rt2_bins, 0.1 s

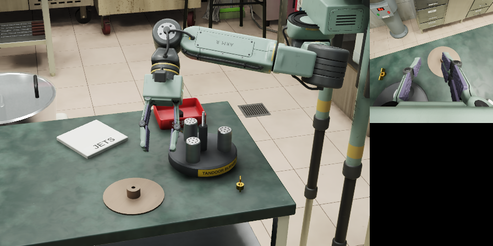R 691 427 112, 16 70 -70, 97 -23 0, 48. Base. Camera 784 1562 803, -11 -86 -49, -99 13 0

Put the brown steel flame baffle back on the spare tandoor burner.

0 140 134 121 128 128 129 153 128 128 128
